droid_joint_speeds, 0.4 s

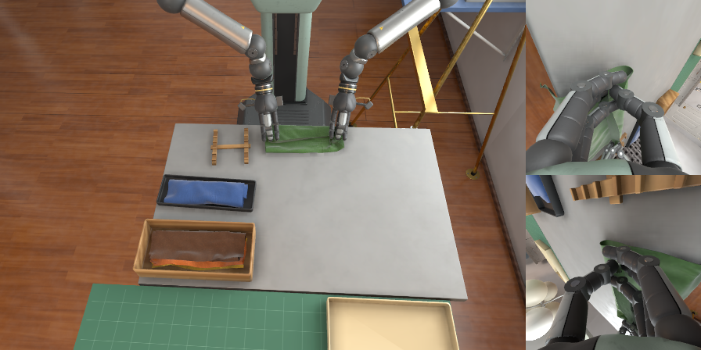R joints 107 21 -123 110 -47 -35 -11, 622 -39 815, 66 15 -74, -74 -1 -67, 0, tips 0 -2 143, 23 -5 143, 0 12 150, -23 -7 143. L joints 103 51 -122 120 -39 -37 -37, 600 195 804, 66 -13 -74, 75 -1 66, 0, tips 0 3 143, 23 8 143, 0 -10 150, -23 7 143. Torso joints 605. Base. Camera 1456 16 1870, -54 -6 -84, -5 100 -4

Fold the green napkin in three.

[0.00, 0.00, 0.00, 0.00, 0.00, 0.00, 0.00, 1.00, 0.000, 0.000, 0.000, 0.000, 0.000, 0.000, 0.000, 0.000, 0.000, 0.000, 0.000, 0.000, -0.02, -0.01, 0.00, -0.03, 0.02, 0.01, -0.02, 1.00, 0.000, 0.000, 0.000, 0.000, 0.000, 0.000, 0.000, 0.000, 0.000, 0.000, 0.000, 0.000, 0.000, 0.000, 0.000, 0.000]
